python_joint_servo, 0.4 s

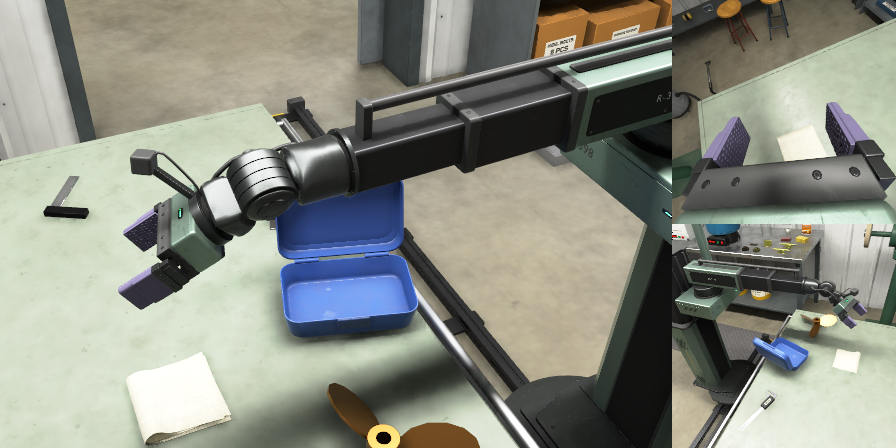R joints -2 132 132 -24 -36 -151, 863 -20 273, 81 -22 -54, -26 -97 0, 94. Torso joints 724. Camera 925 709 890, -31 -71 -63, -91 40 0
arm.servo_j([-0.030, 0.132, 0.132, -0.416, -0.636, -2.641])
arm.gripper.move(0.094)
torso.move(0.724)

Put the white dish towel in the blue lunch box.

arm.servo_j([-0.030, 0.131, 0.131, -0.431, -0.621, -2.628])
torso.move(0.676)
